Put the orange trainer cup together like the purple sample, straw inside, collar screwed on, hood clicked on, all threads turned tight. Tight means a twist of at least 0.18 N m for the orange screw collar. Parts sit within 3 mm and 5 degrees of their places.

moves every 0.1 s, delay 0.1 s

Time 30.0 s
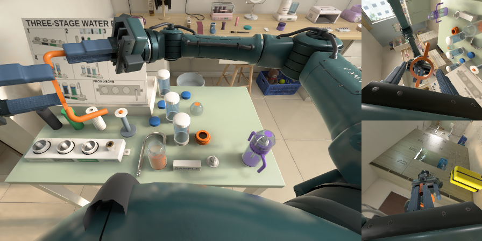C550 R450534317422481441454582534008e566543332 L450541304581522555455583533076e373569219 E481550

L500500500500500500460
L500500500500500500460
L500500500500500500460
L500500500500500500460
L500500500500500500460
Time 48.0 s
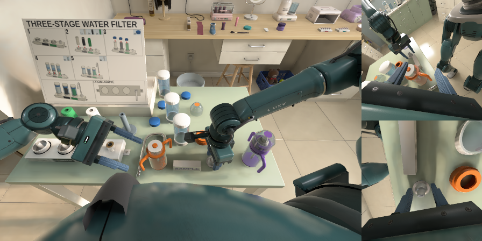C550 R526629316500600500478500598046e592540323 L467597304590544495470552420069e377568244 E481550

L496500501484476487500
L495500502484476487500e492501471
L495501502484477488500
L495501502484477488500
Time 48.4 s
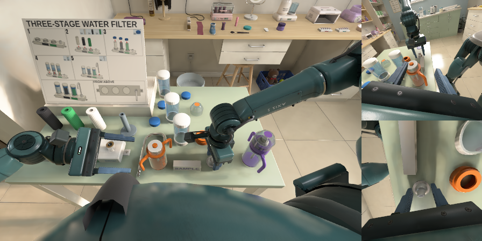C550 R526628316500600500478500598046e593539323 L465597304594529517506536407069e374569231 E481550

L494502502484476488500
L494504502484477489500
L497509503487480490500
L502516505490485492500e507516488
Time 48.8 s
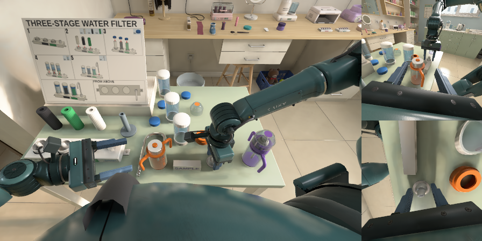C550 R526628316500600500478500598046e593539323 L463599305587520544543509410069e373570221 E481550

L508524507494492496500e512523498
L512528509498497498500e514525506
L511524508
L507516504
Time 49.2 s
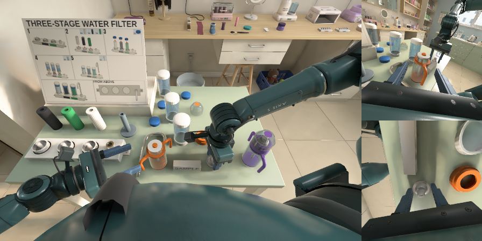C550 R526628316500600500478500598046e593539323 L467609308583518552553499415069e379580222 E481550

L503508502
hold
L500500500
hold
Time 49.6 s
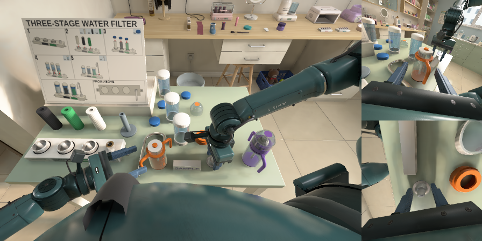C550 R526628316500600500478500598046e592539323 L468612309583519552553500415069e380581222 E481550

R500500500500500500478
hold
hold
hold
R500499500
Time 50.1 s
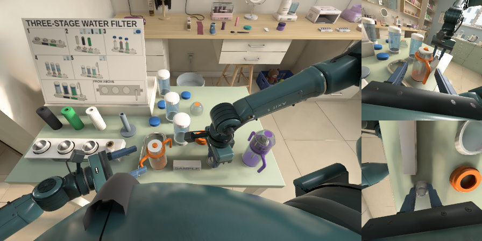C550 R526628316500600500478500598030e593539323 L468612309583519552553500415069e380581222 E481550

R500494500
R499487500
R496476500500502500500
R491467500500505500500
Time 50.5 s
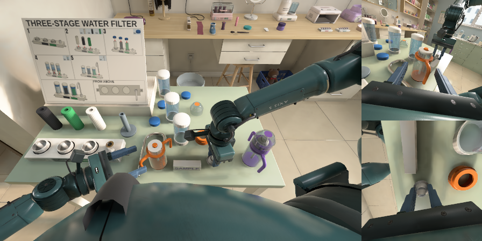C550 R525624316500600500478500598030e594537322 L468612309583519552553500415069e380581222 E481550

R479463500500511499500
R467463500500517499500e471482515
R459463501500522499500e462480517
R454464501501524500500e457480516 L500500500
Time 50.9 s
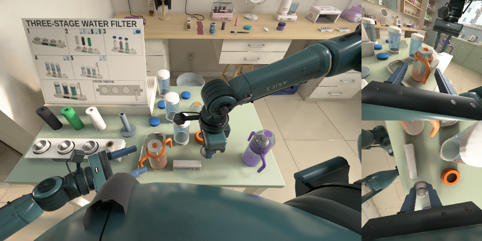C550 R514607316501600500499500600030e583529327 L468612309583519552553500415069e380581222 E481550

R451470501501525500500e452483514
R450478501501527500500e450487511
R449488501501527500500e449492508
R452496501501525500500
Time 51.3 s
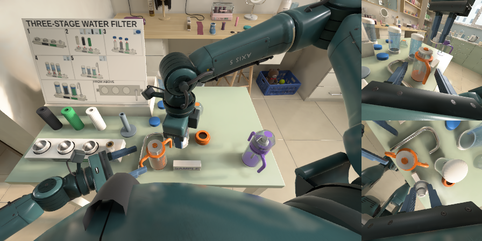C550 R492596316501600500538500593030e561523332 L468612309583519552553500415069e380581222 E481550

R465501500500518500500
R480502500500511501500
R491502501501505501500
hold
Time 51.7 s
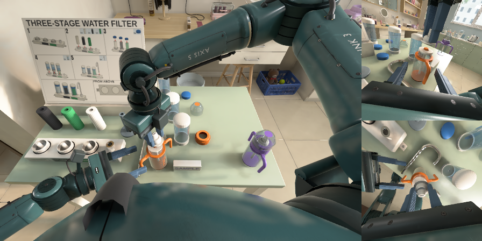C550 R479595315501600499559500581030e550523333 L468612309583519552553500415069e380581222 E481550

R500500500500500500500
R501500500
hold
hold
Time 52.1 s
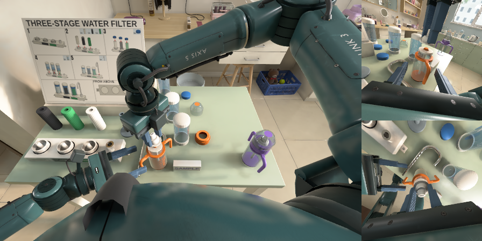C550 R479596315500600500559500581030e550523333 L468612309583519552553500415069e380581222 E481550

R500503499
R500507498
R499510498
R499511498
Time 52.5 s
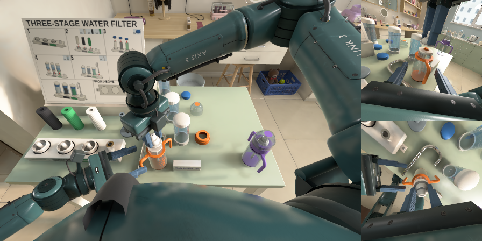C550 R479598315501600500559500581030e549525333 L468612309583519552553500415069e380581222 E481550

R500509499
R500505500
hold
hold
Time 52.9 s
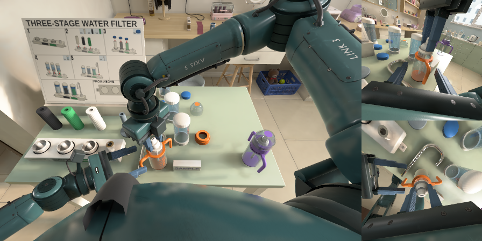C550 R478601314500600500559500581030e549526333 L468612309583519552553500415069e380581222 E481550

R500501500500500500515
hold
hold
hold
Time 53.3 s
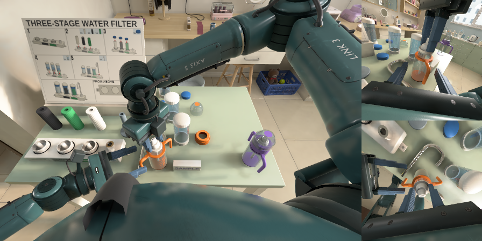C550 R478601314500600500559500581044e549526333 L468612309583519552553500415069e380581222 E481550

hold
hold
R500493500500500500529
R501485501
R504476503
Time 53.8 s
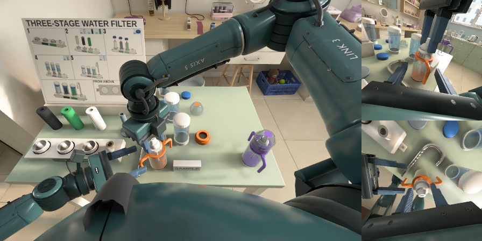C550 R478599314500600500559500581050e550525333 L468612309583519552553500415069e380581222 E481550

R510472506500499500500
R525480514500497500500
R539492522499496500500
R549501529499495500500e553501492
